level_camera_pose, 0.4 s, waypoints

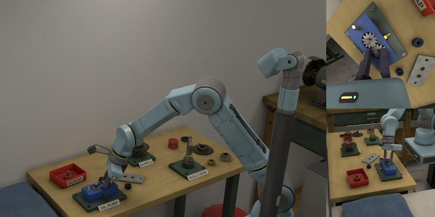R -149 963 1551, -42 90 -9, -19 0 98, 22. Base. Camera 1029, 2 40 92, 100 -6 0
R463741638458590491481500598022 B500500500

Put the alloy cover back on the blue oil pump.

R463735640458590492482500598032
